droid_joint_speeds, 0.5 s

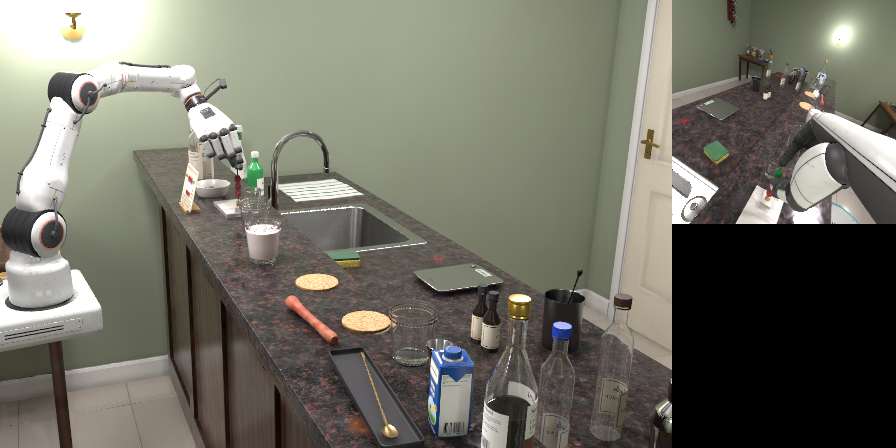R joints -33 21 76 -80 112 95, 650 174 165, 34 -4 -94, 0 -100 5, 10, tips 22 44 176, 22 89 178, 9 61 103, -14 56 90, -30 55 81. Torso joints 569. Base. Camera -122 -1878 647, 45 84 -29, 88 -47 1

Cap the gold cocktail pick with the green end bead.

[0.01, -0.01, -0.06, -0.04, 0.07, -0.09, 0.93, 0.000, 0.000, 0.000, 0.000, 0.000, 0.000, 0.000, 0.002, 0.005, -0.002, 0.002, 0.004, -0.001, 0.002, 0.004, 0.000, 0.000, 0.000, 0.000]
